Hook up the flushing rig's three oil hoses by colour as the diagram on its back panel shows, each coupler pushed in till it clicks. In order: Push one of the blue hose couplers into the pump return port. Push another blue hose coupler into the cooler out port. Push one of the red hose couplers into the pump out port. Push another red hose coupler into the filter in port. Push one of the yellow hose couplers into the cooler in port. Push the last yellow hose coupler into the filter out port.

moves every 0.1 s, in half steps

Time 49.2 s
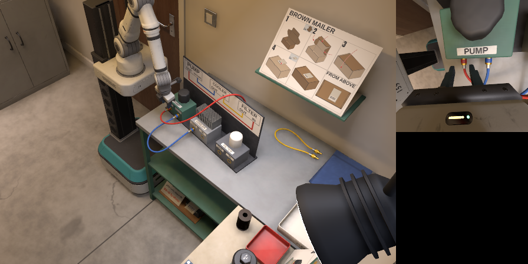C548 R468821585502597524565517426035e445681599

R506408492500488497500
R513402494500486497500
R517398496500486497500
R522396498500486497500
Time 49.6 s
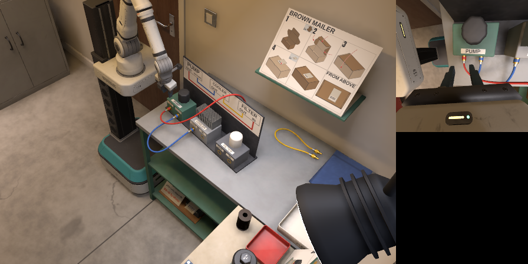C548 R471800584502597524573515433035e434672614

R522396498500486497500
R522396498500484497500
R523398499502484496500
R529406504502486496500
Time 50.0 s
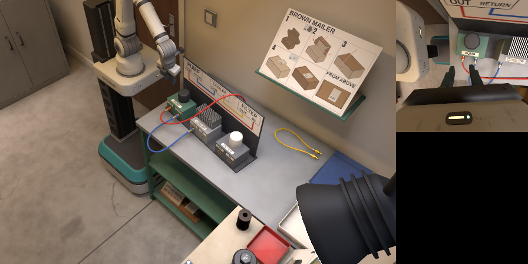C548 R475778583502597524580512441035e426668627

R539416509503486497500
R554432517502484499500
R567446524500484497500
R581462534502486496500
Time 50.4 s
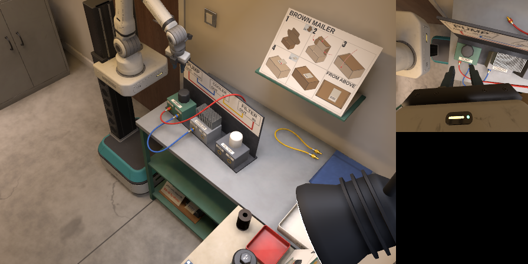C548 R488764588501597524586511450035e425668630

R589472540502486496500
R594480541502484496500
R596482542502484496500
R597484544502486496500
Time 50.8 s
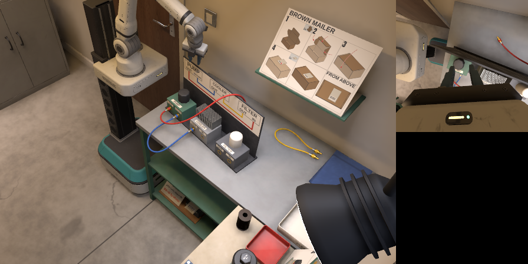C548 R507759597500597525591510461035e432669628

R594486544502486496500
R586500537502486496500
R577518529503486495500
R566542523503486495500
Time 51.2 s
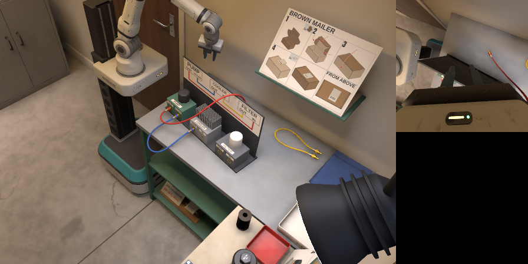C548 R525761604500597526595508471035e444672626

R555562516502486496500
R547580510502486496500
R539592503502486496500
R535600502502486496500
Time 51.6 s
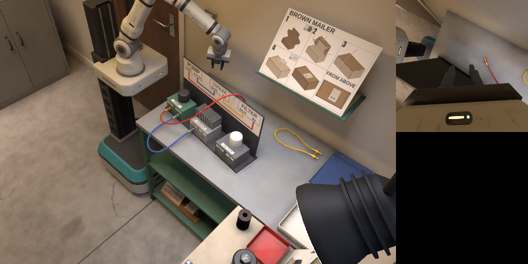C548 R535779606499596527598506481035e458678622

R535600502502486496500
R535600502502486496500
R536598499502486496500
R537594495502484496500
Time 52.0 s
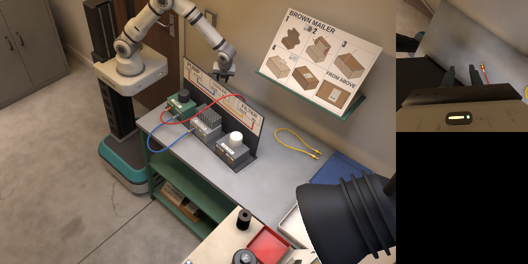C548 R543800606498596529600504492035e472688617

R542590488502484496500
R546586477500486497500
R550580466500486497500
R553572458502486496500
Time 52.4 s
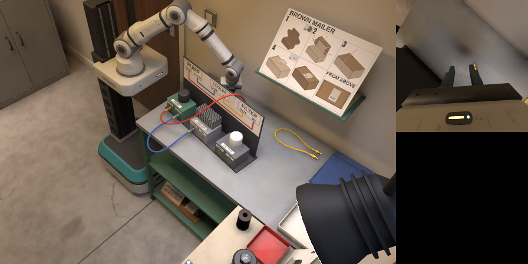C548 R553818600497596529600502504035e486702611

R552564453502488496500
R546552456502490496500
R539542465500492497500
R528528477500494497500
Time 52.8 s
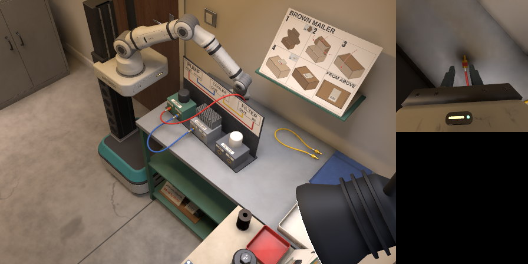C548 R563829592496595530599500511035e495718605

R517516486
R506506492500498500500
hold
R500500500
hold
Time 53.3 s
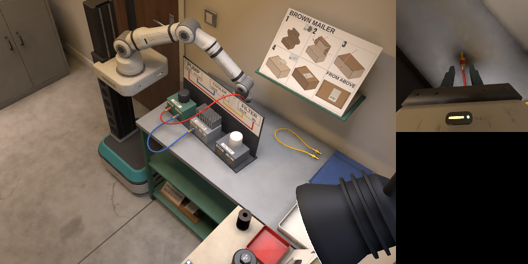C548 R564830591496595531599500512035e496722603

hold
R500506503
R501514504
R501528507
R501536510
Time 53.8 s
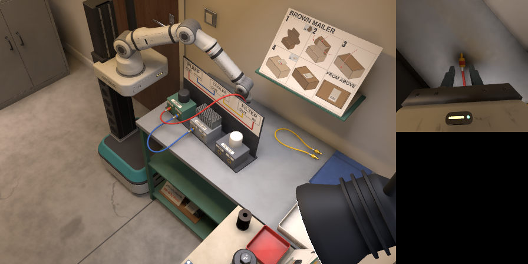C548 R564834591496595530599500512035e497724603

R499538511
R499536508
R500532506500502500500
R500526506
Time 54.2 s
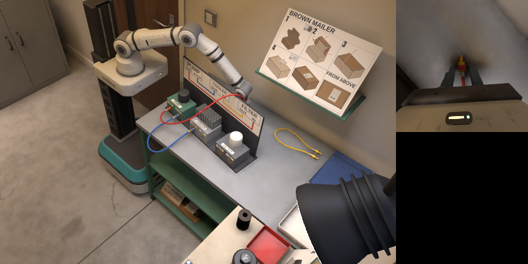C548 R564841593496595531599500512035e499728603

R500518503
R498512501
hold
hold
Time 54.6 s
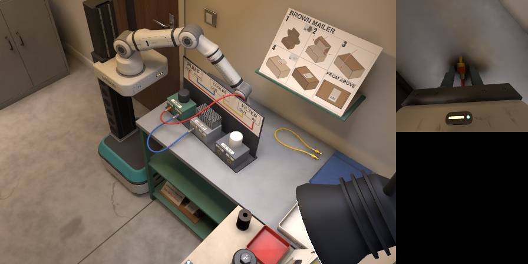C548 R564844594496595531599500512035e500729603

R498502501500500500500
R498502501500500500466
hold
hold
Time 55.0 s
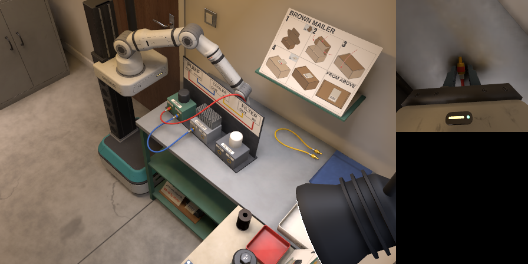C548 R564844594497595531599500512023e500729603

hold
hold
hold
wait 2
R498496504
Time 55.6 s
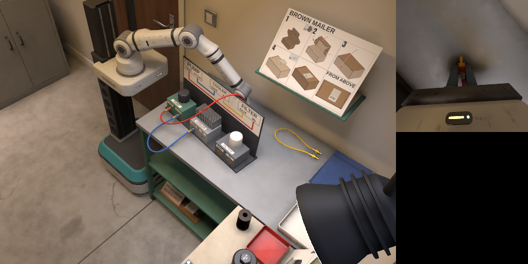C548 R564844594497595531599500512017e500729603

R496486511
R495470519
R492454525
R490432529500500497500
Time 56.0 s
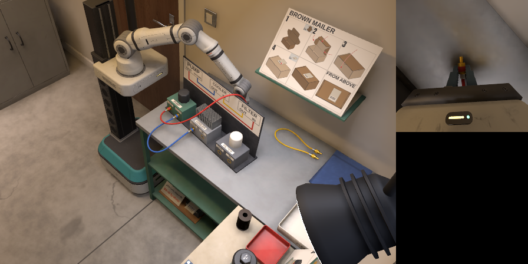C548 R563839597497595530599500511017e498724606

R485414531500502497500
R481396527499504496500
R477384519499504493500
R476374512499504490500
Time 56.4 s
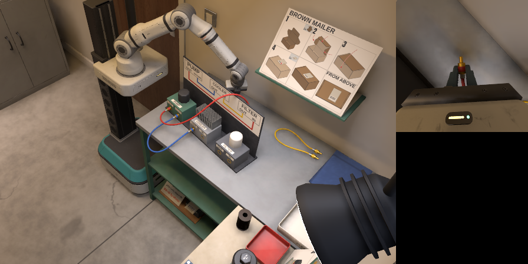C548 R559817603501595530599496509017e489706612

R474368506498504488500
R474364506497506487500
R474364506498506486500
R475366505497504484500
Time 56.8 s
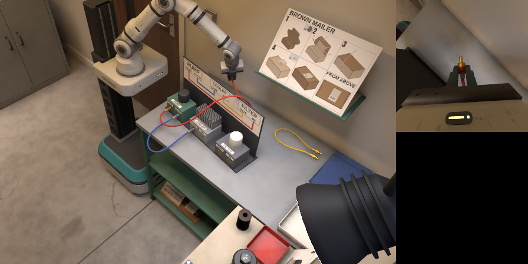C548 R554789604512595528599486505017e471687617

R476368502496506483500
R475372498495508481500
R471378488496508483500
R466394469497512484500
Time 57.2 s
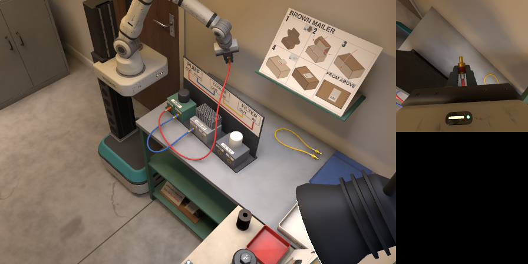C548 R549764604525594524597474502017e452675624

R461414447497518487500
R453434422498524488500
R447450403499528493500
R444462387500530494500
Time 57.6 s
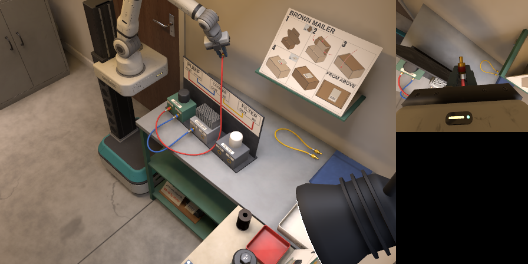C548 R538746588538591517592464486017e439671625

R444468380499530496500
R441472377499532496500
R443478376499532496500
R446488373500532497500
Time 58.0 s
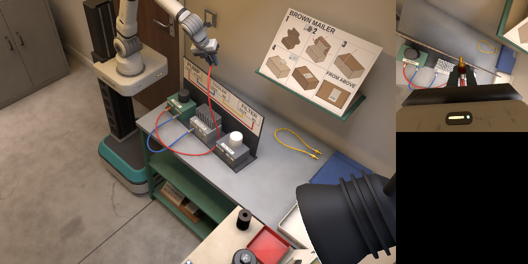C548 R525740562544589508585461465017e434670621

R449496373502530499500
R452506371502528499500
R453514370502528499500
R455518368502526499500
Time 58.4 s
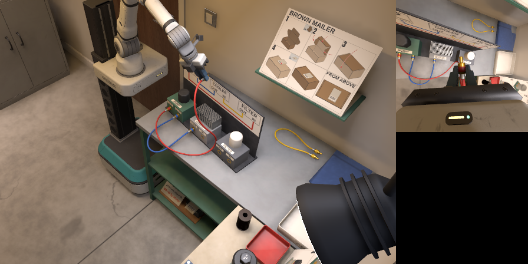C548 R515740535547589500575461447017e435673610

R455520368500524497500
R455520368499524496500
R455520368499522496500
R455520368496522495500
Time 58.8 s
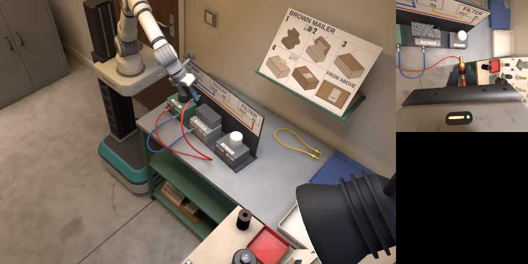C548 R506744510548587494565460436017e437681594

R455520368496520495500
R459522373495518494500
R466530382496516495500
R481544406499512496500
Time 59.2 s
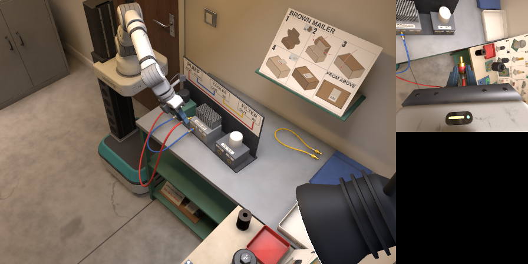C548 R496749480550585485553456428017e436692577

R499560433503508497500
R522580464507502499500
R539598491511498501500
R553610513517494501500
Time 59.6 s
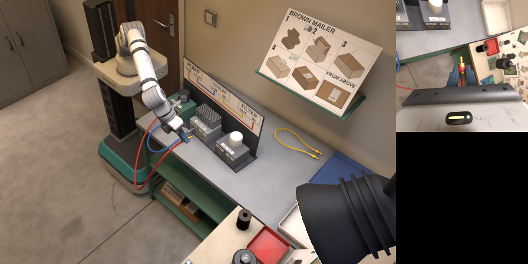C548 R499765471550586488551460424017e440705565

R559616526518494503500
R561620529518494503500
R563620531518492503500
R563618531515492503500
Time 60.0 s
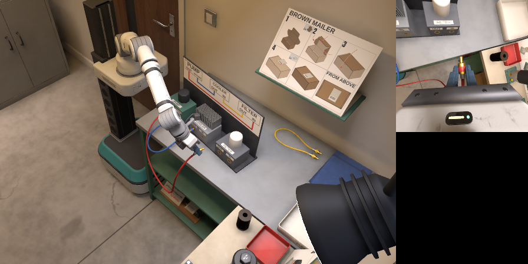C548 R512791477548587503556472422017e448720558

R561618529513492503500
R561618529511492501500
R560616528511494501500
R557608528508494501500
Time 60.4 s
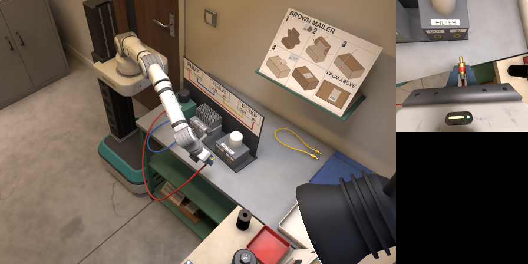C548 R526816483546587514561480423017e458739554

R553594526506496500500
R546576524503496500500
R538560523502498499500
R530538520
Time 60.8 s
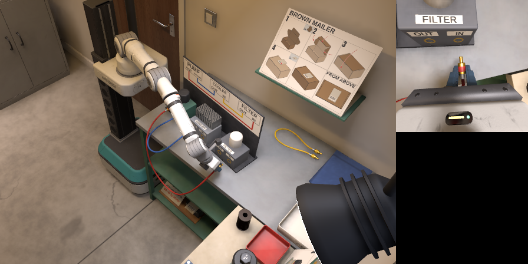C548 R536834488546587518563483424017e464754554

R520520515
R512508511
R506506508
hold
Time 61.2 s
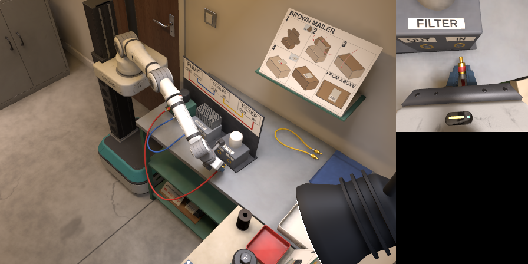C548 R539837491546587518563482424017e466755555

R500500500
hold
R500500500
hold
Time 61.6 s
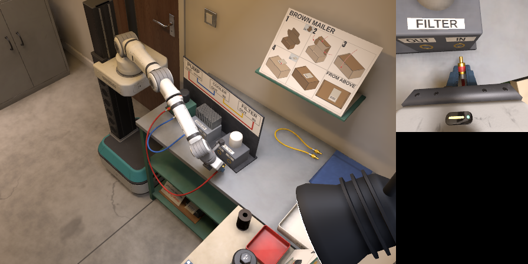C548 R539837490546587518563482424017e466756555

R500498500500498500500
hold
hold
hold
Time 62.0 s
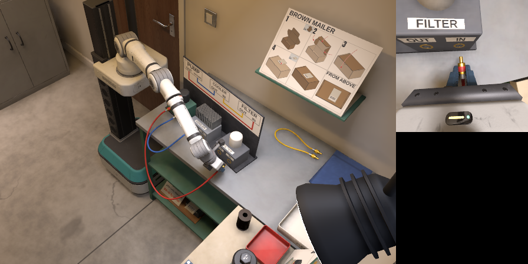C548 R539837490546587518563482425017e466756555

hold
hold
hold
hold
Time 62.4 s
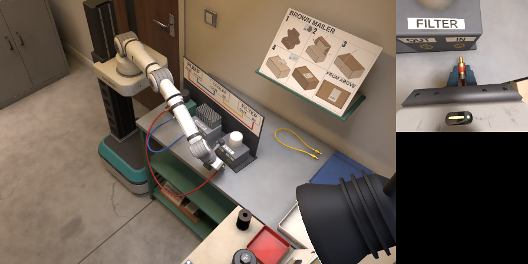C548 R539837490546587518563482425017e466756555

hold
hold
hold
hold
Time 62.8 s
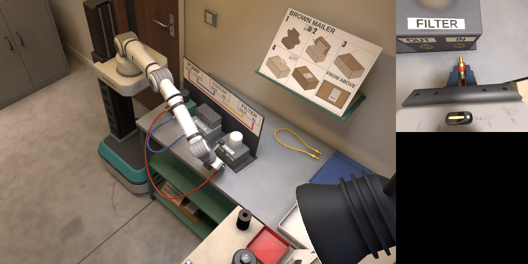C548 R539837490546587518563482425017e466756555

hold
hold
hold
hold
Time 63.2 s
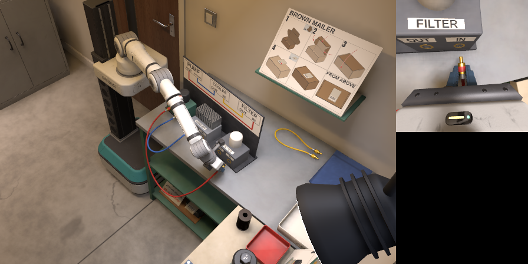C548 R539837490546587518563482425017e466756555

hold
hold
hold
hold
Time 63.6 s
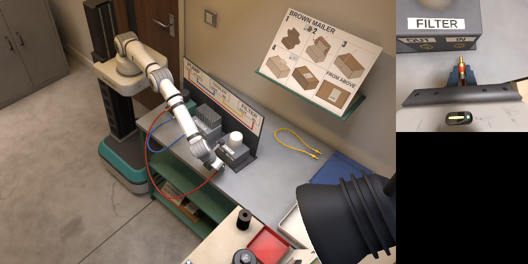C548 R539837490546587518563482425017e466756555

hold
R501498504497502503500
R505496509495502507500
R509492511494502508500
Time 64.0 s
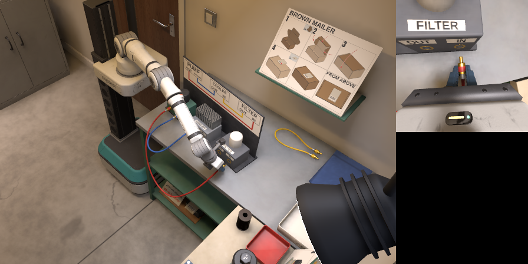C548 R540837491544588517563483424017e467754556

R508490509494502508500
R508492509494502508500
R506492508492500506500
R506496508495500504500
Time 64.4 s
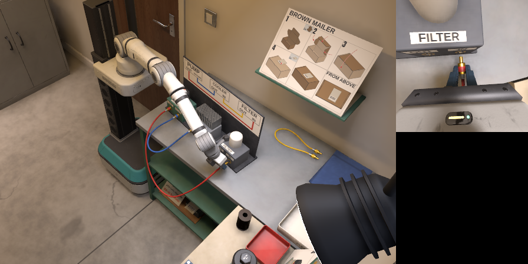C548 R541835493540591512563482424017e469749558

R508498506
R508500506
R509498508
R508498509
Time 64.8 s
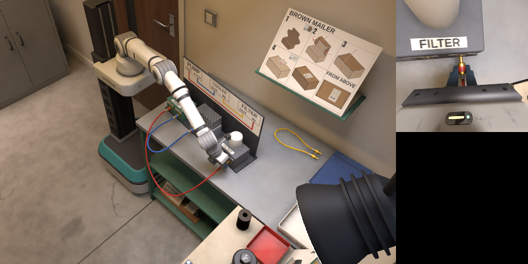C548 R543835495539591511563482425017e470748559

R509498508
R511500509
R513500512
R516500516
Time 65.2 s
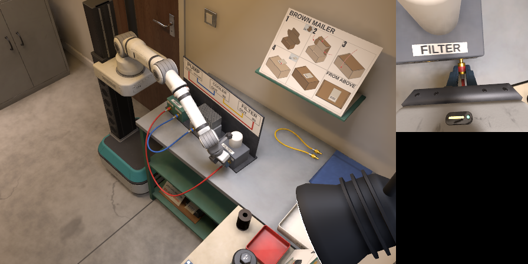C548 R545835496539591511563482424017e471747560

R517500514
R520500517
R522500520
R524500522
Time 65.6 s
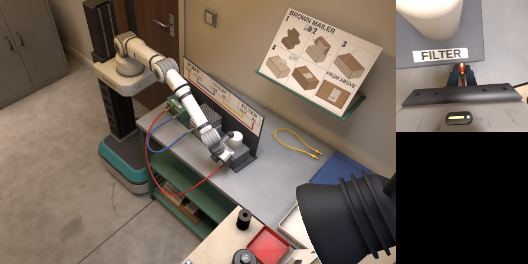C548 R546835497538592510563482424017e472747561

R520500517
hold
hold
R517500514
R514500514
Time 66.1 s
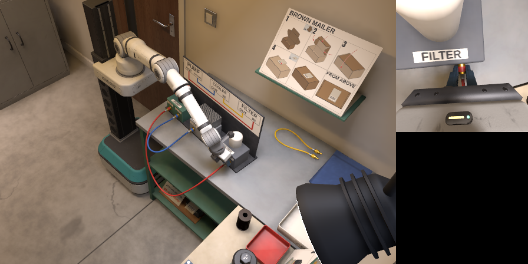C548 R546835497538592510563482424017e472747561

R513500512503500497500
hold
hold
R509500508
R504500505
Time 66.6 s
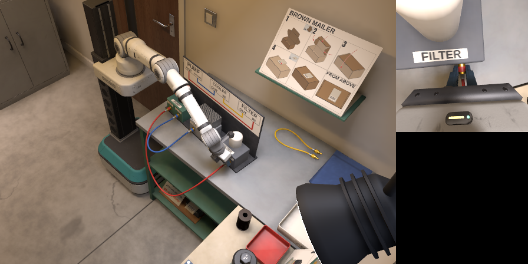C548 R546835497538592510563482424017e472747561

R501500502
R497500500
R496500498
hold
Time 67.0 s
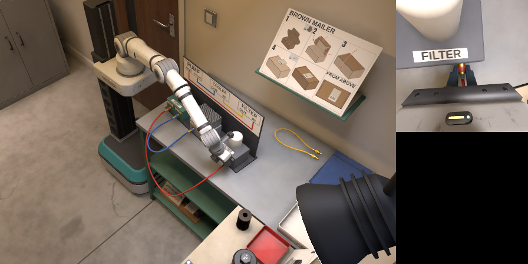C548 R546835497539591511563482424017e472747560

hold
R499500498
R500500500500500500518
hold
R501500502
hold
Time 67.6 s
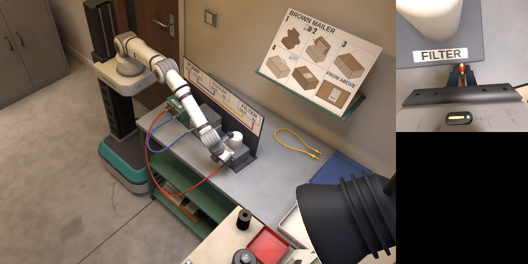C548 R546835497539591511563482424017e472747560

hold
hold
hold
hold
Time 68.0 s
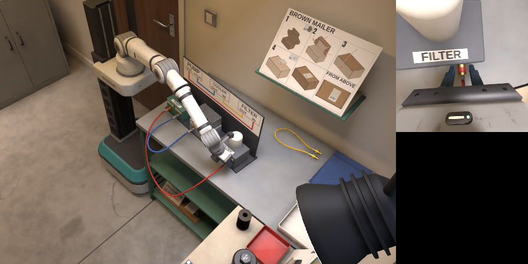C548 R546835497539591511563482424035e472747560

hold
R496494498
R492486494
R485474492
R481462493502500499500
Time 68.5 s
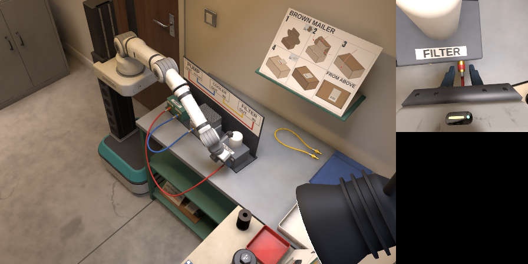C548 R545833496539591511563482424035e471745560

R476446497503502497500
R471430503506502495500
R468416514509504495500
R467408525512504493500
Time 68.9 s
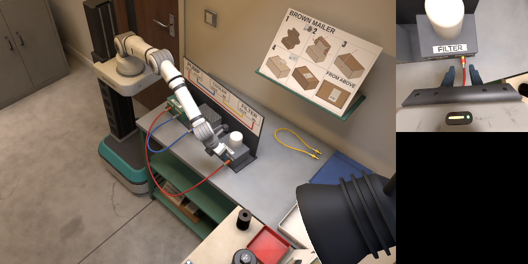C548 R539818497542590514561484422035e466733561

R467402533512506490500
R468402540512506490500
R470408551514506488500
R475416560514506488500
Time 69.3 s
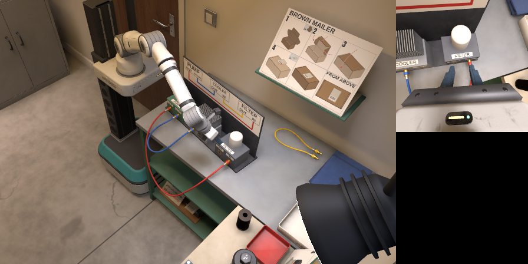C548 R532798506550584520556486418035e458713567

R478424571514506488500
R482432581514504488500
R483442592514504488500
R487448600514506488500
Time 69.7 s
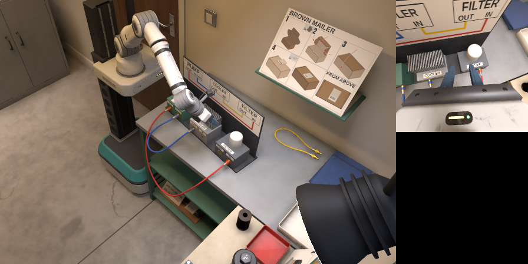C548 R528784522558577525551489415035e451696579

R490450603514506488500
R490448603514506488500
R488450601512504487500
R488450601511504488500
